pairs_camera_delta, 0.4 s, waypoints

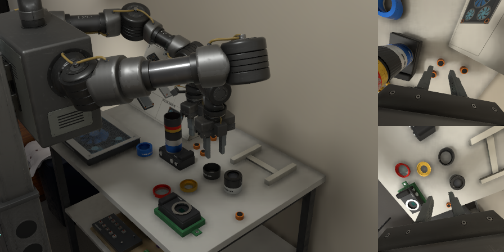R 77 76 1396, 2 86 50, 89 -25 38, 38. L 27 13 1678, 3 87 50, 69 -38 62, 38. Base. Camera 929, -3 -87 -50

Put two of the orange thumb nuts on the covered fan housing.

R: position x=+0 y=-1 z=+0 | L: position x=+2 y=+53 z=+28 | base forward=+0 left=+0 turn_left=+0.0
